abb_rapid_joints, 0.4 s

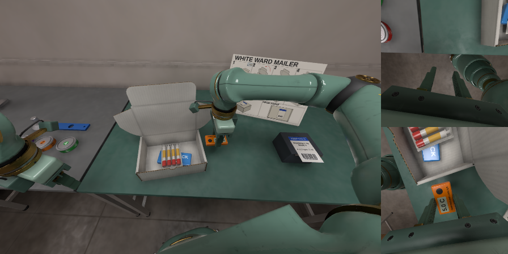R joints 91 49 -84 125 125 -115 36, 389 -191 131, -1 -1 -100, 98 -22 0, 41. L joints 99 68 -90 135 127 -111 73, 351 267 151, 1 0 -100, -50 -87 0, 40. Torso joints 330. Base. Head -16 48. Camera 145 -21 504, 64 -18 -74, -27 -96 0
T_ROB_R: MoveAbsJ [90.7,49.5,-84.4,125.2,125.0,-114.7,36.1], vmax, fine, tool0;
T_ROB_R: g_MoveTo 41.1;
T_ROB_L: MoveAbsJ [99.3,67.9,-90.0,135.0,127.3,-110.5,72.8], vmax, fine, tool0;
T_ROB_L: g_MoveTo 40.3;
Set_torso [329.8];
Set_base [0.0,0.0,0.0];
Set_head [-15.9,48.0];

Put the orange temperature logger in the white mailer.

T_ROB_R: MoveAbsJ [93.0,28.2,-87.1,113.3,124.4,-113.2,41.6], vmax, fine, tool0;
T_ROB_R: g_MoveTo 36.2;
T_ROB_L: MoveAbsJ [99.3,68.0,-90.0,135.0,127.3,-110.5,72.7], vmax, fine, tool0;
Set_base [-0.1,-0.1,0.0];
Set_head [-15.8,48.0];
